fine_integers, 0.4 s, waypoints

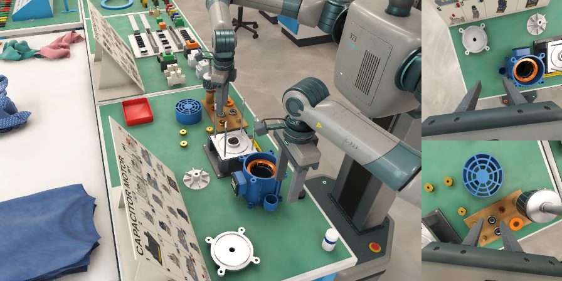R 502 -213 870, 0 0 -100, -61 -79 0, 47. L 520 291 977, 0 0 -100, -5 -100 0, 62. Base. Camera 878 769 1621, -24 -71 -66, -95 32 0
50186,-21347,86959,-29748,10096,-49,4712,51980,29133,97696,31362,-710,-25,6163,0,0,0

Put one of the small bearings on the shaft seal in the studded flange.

50050,-21334,84701,-29738,10094,-55,4329,52021,29134,97648,31378,-595,-10,6163,4,-79,-2
